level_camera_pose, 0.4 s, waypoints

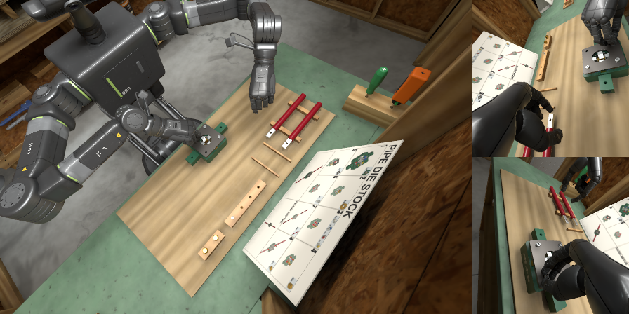R -229 669 373, 3 100 1, 98 -3 17, 2, tips 15 36 124, 24 54 125, 6 53 125, -10 42 59, -22 41 53. L 8 612 462, 0 100 0, 17 0 99, 19, tips 15 -23 124, 15 -71 126, 6 -43 74, -10 -40 66, -22 -39 60. Base. Camera 742, -9 91 40, 99 10 0
R443667343503600501598497517002t500500500i500500500m500500500r500500500l500500500 L502653365500600500517500599019t500500500i500500500m500500500r500500500l500500500 B500500500

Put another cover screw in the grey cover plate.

R443664343504600500599496516008t500498500i500503500m500504501 Lm500499500
